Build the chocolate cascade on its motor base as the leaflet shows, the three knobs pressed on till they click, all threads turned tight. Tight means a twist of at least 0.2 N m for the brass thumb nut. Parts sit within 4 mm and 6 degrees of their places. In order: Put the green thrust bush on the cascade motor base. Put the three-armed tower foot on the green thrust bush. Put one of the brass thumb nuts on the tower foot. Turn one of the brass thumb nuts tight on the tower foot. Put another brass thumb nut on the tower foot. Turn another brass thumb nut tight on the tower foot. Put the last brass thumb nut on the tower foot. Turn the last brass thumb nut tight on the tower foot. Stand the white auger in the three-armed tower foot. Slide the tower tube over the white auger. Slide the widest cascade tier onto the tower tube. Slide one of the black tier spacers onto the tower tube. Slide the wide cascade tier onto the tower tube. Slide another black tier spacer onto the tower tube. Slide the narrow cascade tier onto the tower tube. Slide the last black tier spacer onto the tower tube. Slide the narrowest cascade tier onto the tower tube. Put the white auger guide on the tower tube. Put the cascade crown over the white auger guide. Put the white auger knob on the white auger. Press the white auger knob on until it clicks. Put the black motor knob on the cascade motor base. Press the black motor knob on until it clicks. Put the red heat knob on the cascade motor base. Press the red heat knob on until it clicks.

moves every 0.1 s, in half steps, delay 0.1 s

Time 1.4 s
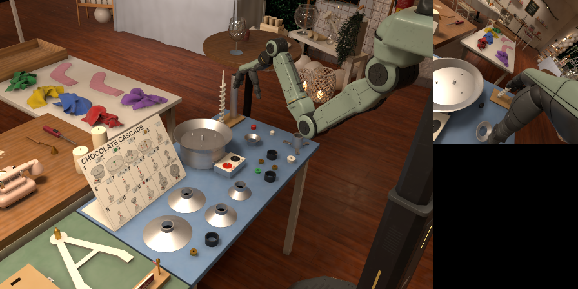C534 R539697654500600500431500572115t519487648i527625649m505626650r484626645e598695579

hold
Rm500498500
Ri497500500m500477498r500488501
Ri495500500m501448482r500451492
Ri493500499m502436455r502430465
Rm502455450r503442438
Rm502481465r503474446
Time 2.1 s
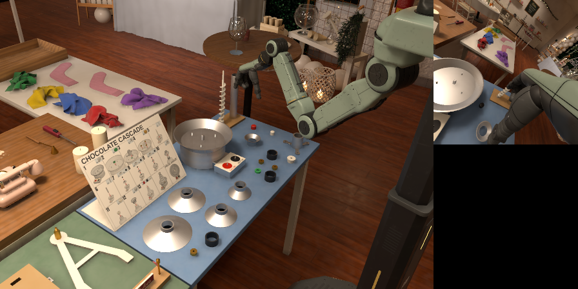C534 R539697654500600500431500572091t519487648i522623649m506571629r483574635e598695579

Rm501496487r501495471
Rm500499493
Ri500501500m500500495
R502506494500496500500t500503501i500497500m500500496
R505518486500490500500t500507501i500493500
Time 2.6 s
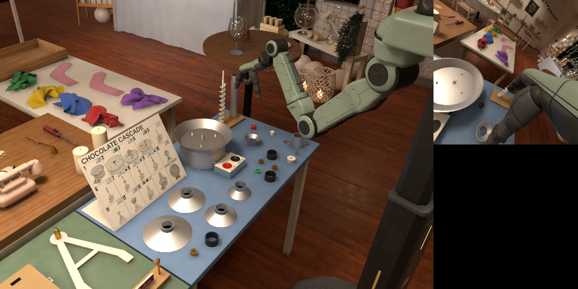C534 R539697654500600500431500572081t520487647i520621650m508553591r487548580e598695579

R507532476500482500500t500510501i500491500
R508546467500474500500t500511500i500491500
R510554461500468500500t500510500i500490500
R512560457501466498500t500510500i500490498
R512560457500466500500t500510500i500489492
